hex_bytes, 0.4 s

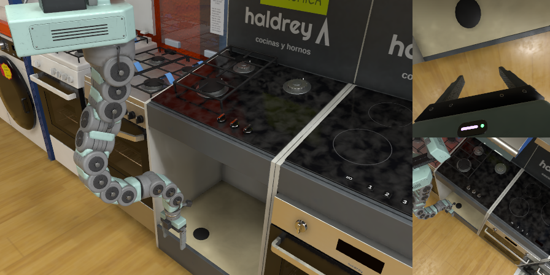R -132 1229 1162, 0 100 0, 74 0 -67, 96. Base. Camera 1484, 0 52 86, 100 -1 0

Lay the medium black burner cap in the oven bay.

7F07F67F3800800800217800800800
